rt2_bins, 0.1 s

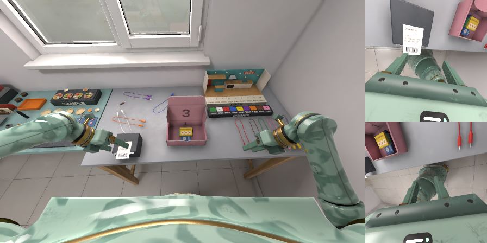R 316 -283 171, 8 38 -92, 3 -92 -38, 40. L 322 279 170, 9 -39 -92, -1 -92 39, 88. Base. Head 0 54. Camera 111 1 652, 58 0 -81, 0 -100 0

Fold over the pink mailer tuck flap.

0 128 128 128 128 128 128 162 128 128 128 128 128 128 51 118 119 139 128 128
